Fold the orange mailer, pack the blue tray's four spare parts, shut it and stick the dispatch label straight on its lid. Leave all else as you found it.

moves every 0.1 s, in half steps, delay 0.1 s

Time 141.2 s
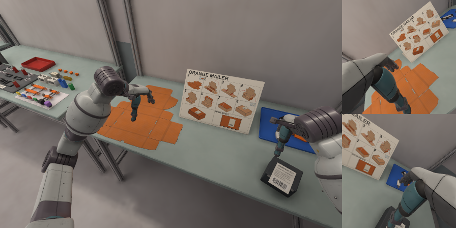C545 R607640352500600500553500585119t521486652i530630654m506630655e627634231 L460634399500600500446500416119t521513652i530370654m506370654e370658345

hold
R500494500 L500494500
R500482500e501474496 L499484498e496482499
R499466498e501452491 L499468498e492464496
R499452498502500499500e499440490 L497454499e494452496
R497444499e497438492 L497444499502500499500e499448498
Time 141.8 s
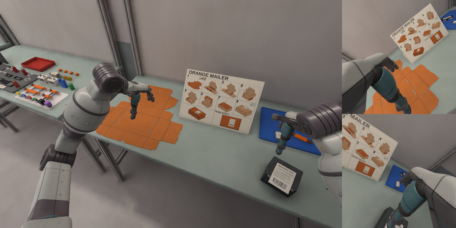C545 R607635352500600500553500585119t521486652i530630654m506630655e627629230 L460629399500600500446500416119t521513652i530370654m506370654e369654345

R500448500e498440494 L500448500e499450498
R500454500e498446494 L501456502e499454498
R500460500e498452494 L501460502e499458498
R500462500e496454495 L500460500e499460498
R500460500e496454495 L499460498e499460498
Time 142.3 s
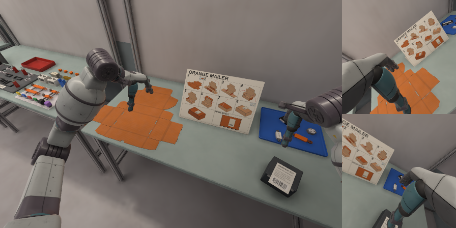C545 R607622352500600500553500585119t521486652i530630654m506630655e626614229 L460616399500600501446501416119t521513652i530370654m506370654e369641345

R500462500e496456495 L500462500e499462496
R500460500e496454495 L500460500e499458496
R501458502e497450497 L500456500e499454498
R502460499e497452497 L500460500e499458498
R500464500e496456495 L501464502e501462496
